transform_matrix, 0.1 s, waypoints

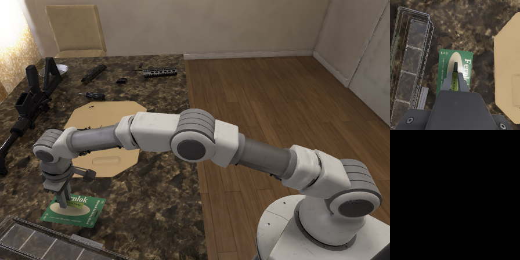R 633 398 951, 19 12 -98, 53 -85 0, 14. Camera 68 470 1594, 49 -58 -65, -77 -64 0
matrix: 0.828 0.529 0.186 0.633 0.515 -0.849 0.120 0.398 0.221 -0.003 -0.975 0.951; gripper: 0.014

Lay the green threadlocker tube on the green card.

matrix: 0.826 0.530 0.192 0.636 0.515 -0.848 0.124 0.400 0.229 -0.003 -0.973 0.949; gripper: 0.012
